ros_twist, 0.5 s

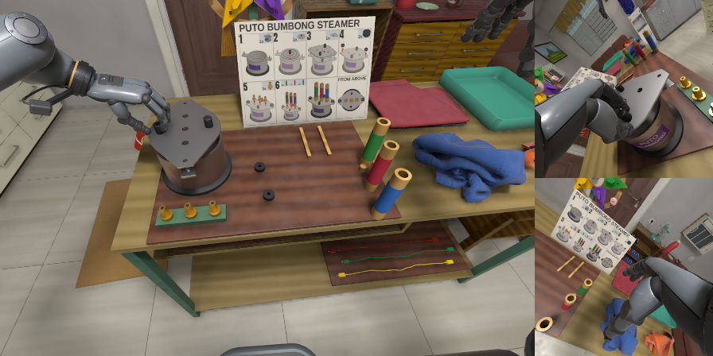R 495 -382 1161, 0 0 -100, 100 0 0, 96, tips 17 -13 122, 29 106 124, 6 107 125, -18 107 121. L 588 224 968, 8 -20 -98, -18 96 -21, 22, tips 16 -28 123, 25 -67 125, 6 -67 125, -14 -61 121. Camera 127 -5 1326, 63 -4 -77, -6 -100 0

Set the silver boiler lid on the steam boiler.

right_twist: {linear: {x: 0.000, y: 0.000, z: 0.000}, angular: {x: 0.00, y: 0.00, z: 0.00}}
right_gripper: {position: 0.096}
right_thumb: {thumb_x: 0.000, thumb_y: 0.000, thumb_z: 0.000}
right_index: {index_x: 0.000, index_y: 0.000, index_z: 0.000}
right_middle: {middle_x: 0.000, middle_y: 0.000, middle_z: 0.000}
right_ring: {ring_x: 0.000, ring_y: 0.000, ring_z: 0.000}
left_twist: {linear: {x: 0.000, y: 0.000, z: -0.017}, angular: {x: 0.00, y: 0.00, z: 0.00}}
left_gripper: {position: 0.008}
left_thumb: {thumb_x: 0.002, thumb_y: 0.000, thumb_z: 0.000}
left_index: {index_x: 0.000, index_y: 0.000, index_z: 0.000}
left_middle: {middle_x: 0.000, middle_y: 0.000, middle_z: 0.000}
left_ring: {ring_x: 0.000, ring_y: 0.000, ring_z: 0.000}
